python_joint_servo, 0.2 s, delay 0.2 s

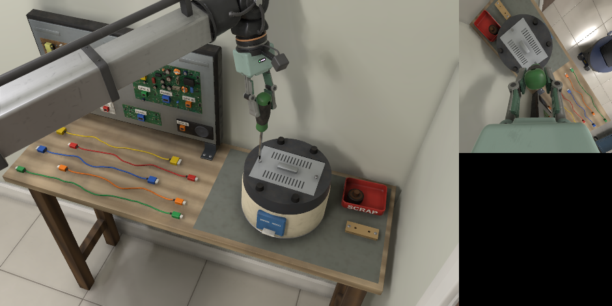R joints 32 95 188 188 -19 -96 90, 715 -497 321, -19 -27 -94, -83 56 1, 32. Torso joints 707. Base. Camera -15 -709 986, 63 25 -73, 37 -93 0
arm.servo_j([0.552, 1.666, 0.188, 0.188, -0.338, -1.682, 1.573])
arm.gripper.move(0.032)
torso.move(0.707)
base.move(0.000, 0.000, 0.000)

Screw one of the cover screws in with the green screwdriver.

arm.servo_j([0.602, 1.674, 0.152, 0.152, -0.162, -1.380, 0.491])
arm.gripper.move(0.000)
